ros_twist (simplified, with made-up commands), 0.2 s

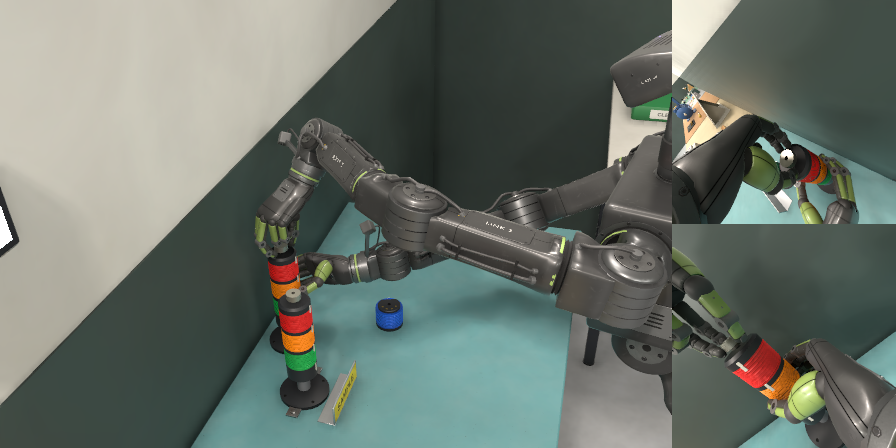R 665 218 937, 34 92 -20, 94 -34 0, 50, tips 16 15 124, 21 79 126, 4 80 126, -12 79 122, -28 88 110. L 664 220 1041, 0 0 -100, -35 -94 0, 31, tips 15 -23 124, 23 -70 125, 6 -69 126, -10 -40 66, -21 -39 60. Base. Camera -76 1110 1798, 48 -70 -53, -85 -53 -6

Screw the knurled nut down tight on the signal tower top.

right_twist: {linear: {x: 0.000, y: 0.000, z: 0.000}, angular: {x: 0.00, y: 0.00, z: 0.00}}
right_gripper: {position: 0.035}
right_thumb: {thumb_x: 0.000, thumb_y: 0.000, thumb_z: 0.000}
right_index: {index_x: 0.000, index_y: 0.000, index_z: 0.000}
right_middle: {middle_x: 0.000, middle_y: 0.000, middle_z: 0.000}
right_ring: {ring_x: 0.000, ring_y: 0.000, ring_z: 0.000}
right_little: {little_x: 0.000, little_y: 0.000, little_z: 0.000}
left_twist: {linear: {x: 0.001, y: 0.002, z: 0.002}, angular: {x: 0.00, y: 0.00, z: -0.08}}
left_gripper: {position: 0.023}
left_thumb: {thumb_x: 0.003, thumb_y: -0.011, thumb_z: 0.000}
left_index: {index_x: 0.000, index_y: 0.012, index_z: 0.000}
left_middle: {middle_x: 0.000, middle_y: 0.011, middle_z: 0.000}
left_ring: {ring_x: 0.000, ring_y: 0.000, ring_z: 0.000}
left_little: {little_x: 0.000, little_y: 0.000, little_z: 0.000}
cmd_vel: {linear: {x: 0.000, y: 0.000}, angular: {z: 0.00}}
